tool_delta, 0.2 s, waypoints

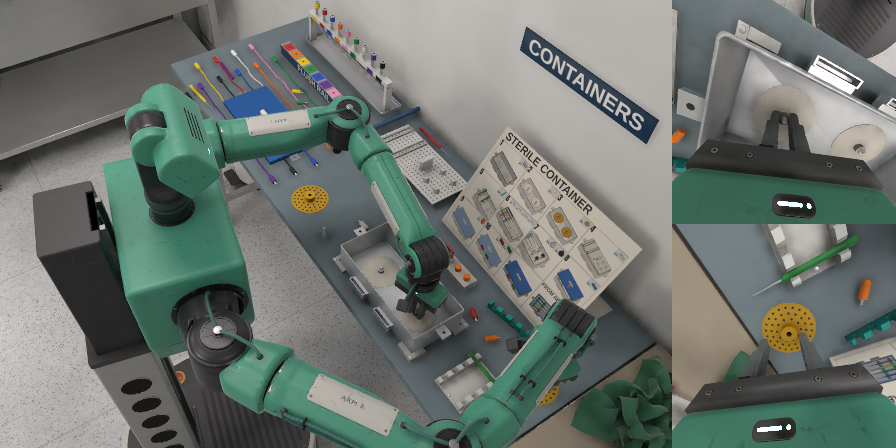R 431 1214 589, 1 100 -1, -28 1 96, 44. L 188 1252 768, 0 100 0, -73 -1 68, 14. Base. Camera 1274, 0 77 63, 100 0 0

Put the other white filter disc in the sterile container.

R500500500 L500501502500500500486 B500500500
